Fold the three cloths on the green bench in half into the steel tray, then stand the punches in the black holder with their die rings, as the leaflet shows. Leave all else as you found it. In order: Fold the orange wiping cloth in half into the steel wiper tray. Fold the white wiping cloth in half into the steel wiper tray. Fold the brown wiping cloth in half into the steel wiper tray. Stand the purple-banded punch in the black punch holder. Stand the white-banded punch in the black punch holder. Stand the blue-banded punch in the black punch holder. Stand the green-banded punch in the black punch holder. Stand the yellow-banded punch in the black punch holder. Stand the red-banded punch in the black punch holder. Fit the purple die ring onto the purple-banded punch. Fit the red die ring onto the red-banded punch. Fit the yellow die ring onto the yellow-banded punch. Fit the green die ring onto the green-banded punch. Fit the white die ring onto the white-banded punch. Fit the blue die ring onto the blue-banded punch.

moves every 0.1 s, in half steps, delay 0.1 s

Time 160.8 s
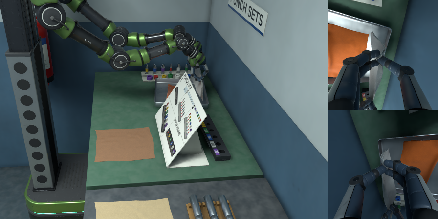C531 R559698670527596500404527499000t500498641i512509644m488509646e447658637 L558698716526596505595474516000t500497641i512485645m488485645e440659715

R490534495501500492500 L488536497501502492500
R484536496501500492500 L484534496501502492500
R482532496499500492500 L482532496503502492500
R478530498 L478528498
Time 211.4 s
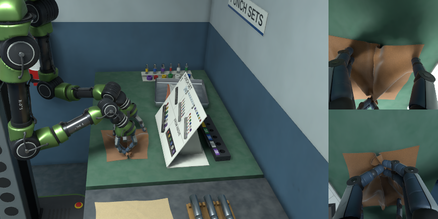C531 R465732548500600500401500484000t500493643i512506644m488506644e374691504 L465735591504600501599496516126t500575645i512426647m488426647e366692618

L492504499
L488504498
L486504498
L484502498
L484502498i500498500
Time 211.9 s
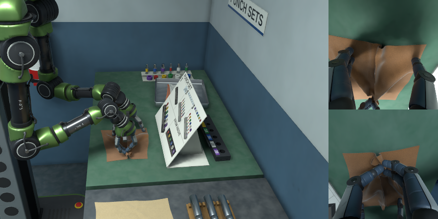C531 R465732548500600500401500484000t500493643i512506644m488506644e374691504 L464735591503600501599497516126t500575645i512427647m488426647e366692619

L482502497i500498499
L482504497i500497499
L482504497
L482504497i500495498
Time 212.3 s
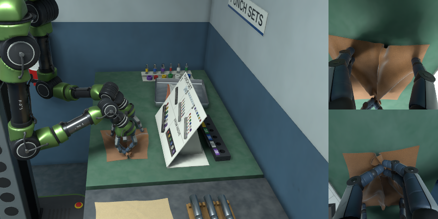C531 R465732548500600500401500484000t500493643i512506644m488506644e374691504 L462735590503600501599497516126t500575645i512429648m488427647e364692619

L482502497i500495498
L482504497i500495498
L482504497m500497499
L482504497i500501500m500496498
